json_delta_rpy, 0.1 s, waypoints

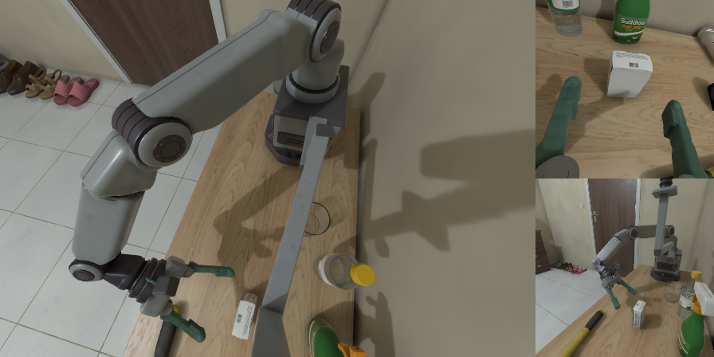R 101 504 520, -83 16 -53, 19 98 0, 100. Camera 14 402 953, 9 -40 -91, -97 -23 0

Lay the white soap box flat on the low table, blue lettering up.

{"arm": {"position": {"x": -36.1, "y": 10.2, "z": -17.5}, "rotation": {"roll": 0.4, "pitch": 2.8, "yaw": 0.0}}}
